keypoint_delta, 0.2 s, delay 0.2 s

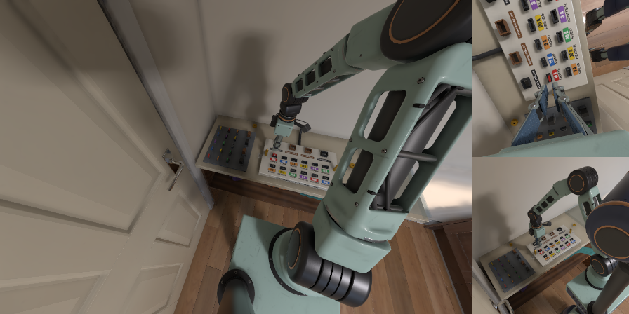R 188 592 442, 0 100 1, -30 0 -95, 14. Base. Camera 702, 0 84 54, 100 0 0

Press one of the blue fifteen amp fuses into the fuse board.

R395498517515501490486501507 B500500500
